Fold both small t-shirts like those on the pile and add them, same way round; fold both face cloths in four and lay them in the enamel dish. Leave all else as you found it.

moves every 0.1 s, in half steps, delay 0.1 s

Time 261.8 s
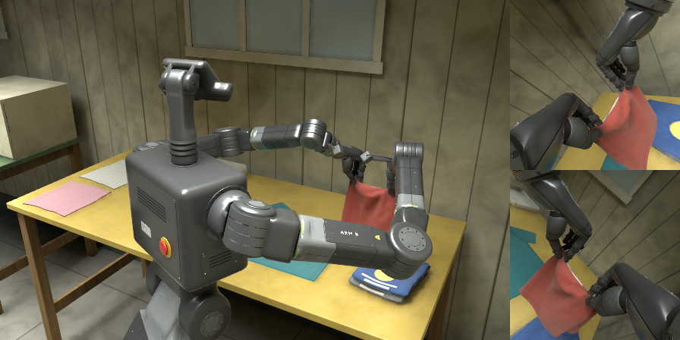C523 R604656572504597524516476596000t518538625i521553626m503549627r487547622l472549609e585641466 L581656589523597509410524463000t513463624i521448626m503448627r487453622l472451609e481633612

B514464505
B513469505
B511474504
B508479503
B506484502
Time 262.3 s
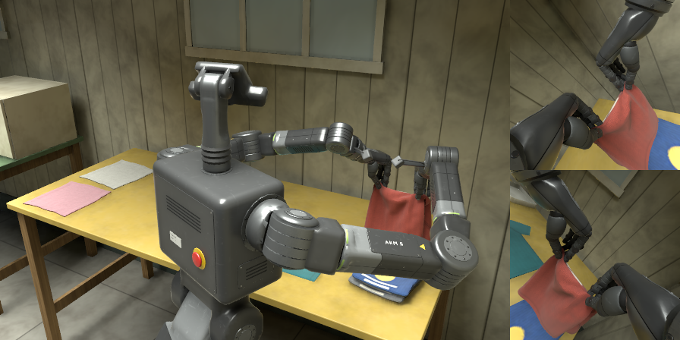C523 R620656565504597524515476596000t518538625i521553626m503549627r487547622l472549609e601641459 L596656582522597510411524461000t513463624i521448626m503448627r487453622l472451609e494633604

B504489502
B502494501
hold
hold
hold
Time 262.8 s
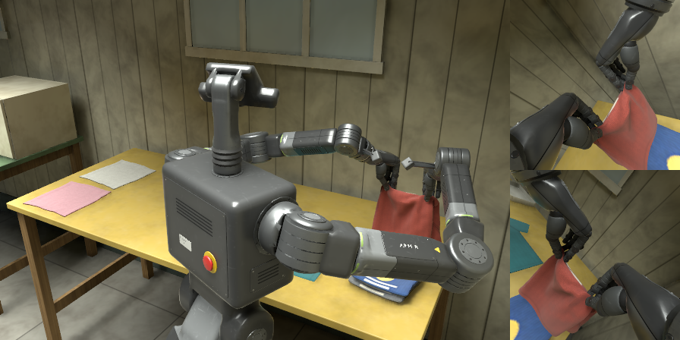C523 R623656564504597524514476596000t518538625i521553626m503549627r487547622l472549609e604641458 L599656580522597510411524461000t513463624i521448626m503448627r487453622l472451609e497633602

hold
hold
hold
hold
hold
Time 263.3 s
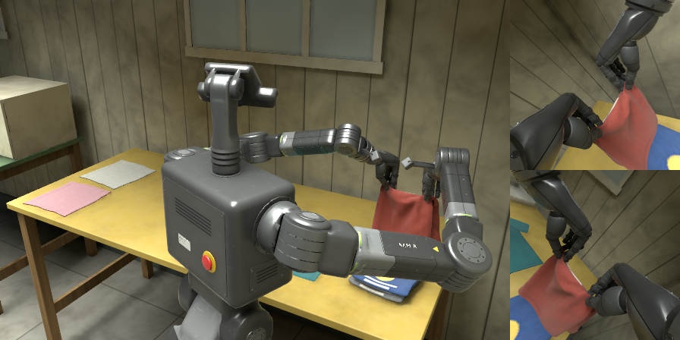C523 R623656564504597524514476596000t518538625i521553626m503549627r487547622l472549609e604641458 L599656581522597510411524461000t513463624i521448626m503448627r487453622l472451609e497633602

hold
hold
hold
hold
hold
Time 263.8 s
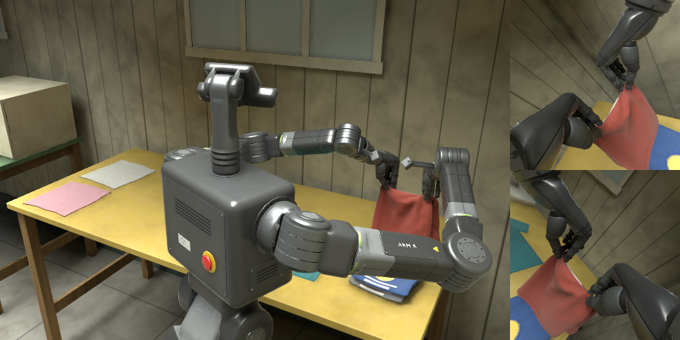C523 R623656564504597524514476596000t518538625i521553626m503549627r487547622l472549609e604641458 L599656581522597510411524461000t513463624i521448626m503448627r487453622l472451609e497633602

hold
hold
R504498516 L504498516
R514500528 L514500528
R517502536 L517502536
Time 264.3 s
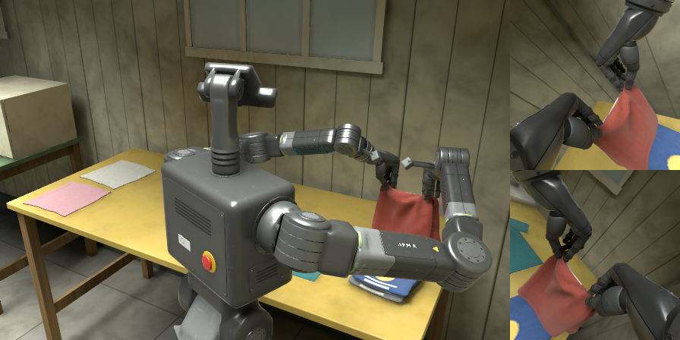C523 R624656566504597524514476596000t518538625i521553626m503549627r487547622l472549609e603641461 L600656582522597510411524461000t513463624i521448626m503448627r487453622l472451609e497633602

R516502534500498500500 L516504534
R514502530 L514502530
R514502528 L513502526
R511504525 L511504525
R509504523 L511506523500498500500
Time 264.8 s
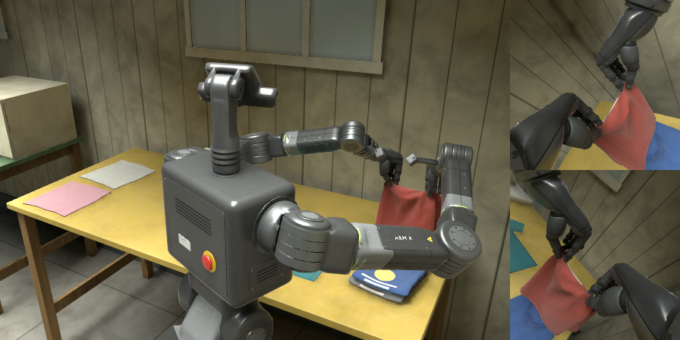C523 R628658574503597524513476596000t518538625i521553626m503549627r487547622l472549609e602640470 L605658591522597509411524461000t513463624i521448626m503448627r487453622l472451609e498633601

R509506521 L509506521
R510506517 L508506517
R508506515 L508508515
R508508513 L508508513
R506510513 L507508511
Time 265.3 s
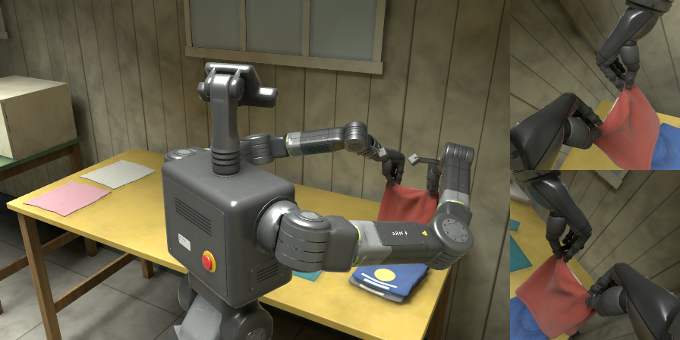C523 R631660579503597524513476596000t518538625i521553626m503549627r487547622l472549609e600639475 L608660596522597509411524460000t513463624i521448626m503448627r487453622l472451609e500634600

R505510509 L505510511
R503510506 L503512506
R500510500 L498512502
R495510495 L495510495
R491510489 L491510491
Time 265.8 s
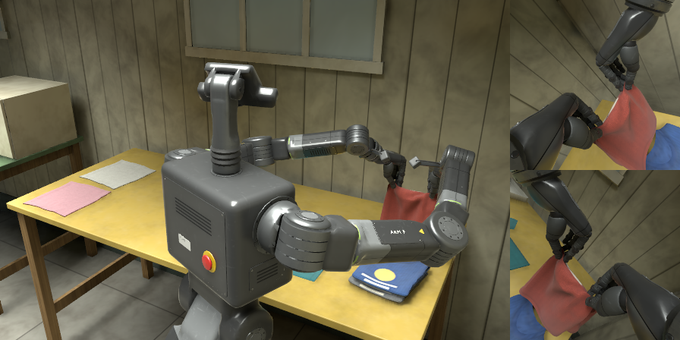C523 R633663581503597524513476596000t518538625i521553626m503549627r487547622l472549609e599641477 L609663597522597509411524460000t513463624i521448626m503448627r487453622l472451609e500636600

R488510485 L488510487
R488510483 L486508486e493500505
R486508484 L486508482
R484508482 L485508480
R483508480 L483508480
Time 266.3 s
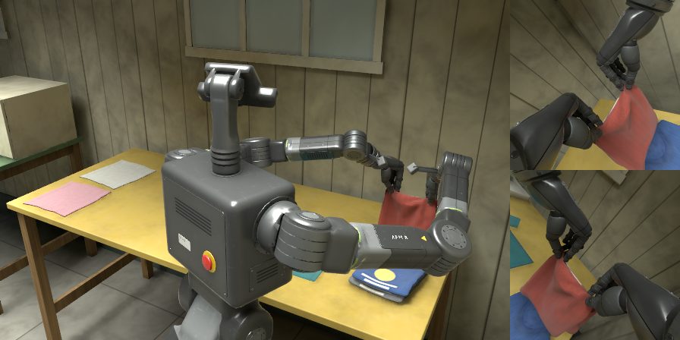C523 R630666577503597524513476596000t518538625i521553626m503549627r487547622l472549609e600644471 L607666594522597510411524460000t513463624i521448626m503448627r487453622l472451609e498637601

R483508478 L483508478
R483508476 L483508478
R481508476 L481508476
R483508476 L483508476
R483510478e503506473 L483510478
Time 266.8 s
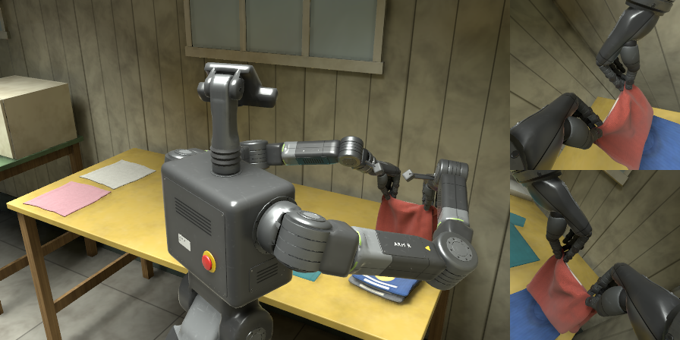C523 R626669572503597524513476596000t518538625i521553626m503549627r487547622l472549609e601647464 L603669588522597510411524460000t513463624i521448626m503448627r487453622l472451609e496640601

R483512478e503506475 L483514480
R483514480e501508478 L483514480
R483516480 L483514480
R483514480 L483514480
R483518480 L483518480
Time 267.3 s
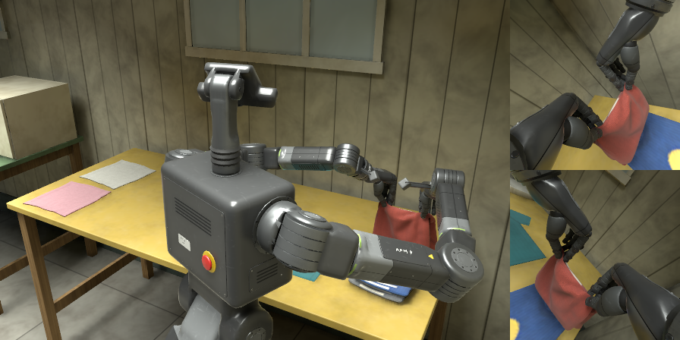C523 R623673567503597524513476596000t518538625i521553626m503549627r487547622l472549609e601650457 L599673583522597510411524460000t513463624i521448626m503448627r487453622l472451609e494642602

R483518480 L483520480
R483520480 L483520480
R485520480 L485520480
R486522482 L485522480
R484522482 L485522480
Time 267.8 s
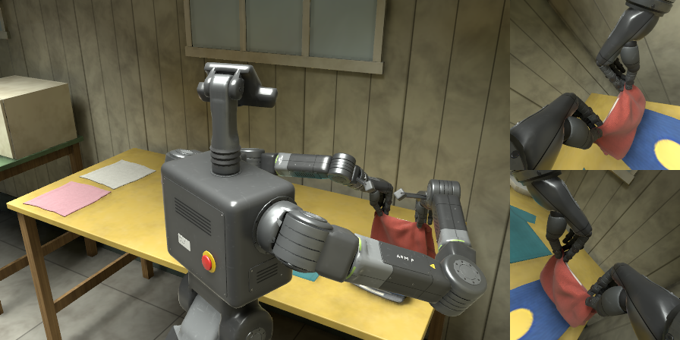C523 R619678561503597524513476596000t518538625i521553626m503549627r487547622l472549609e601653451 L596678578522597510411524460000t513463624i521448626m503448627r487453622l472451609e493647601

R484524482 L483524480
R486522482 L484522484
R490514487 L489514489
hold
hold
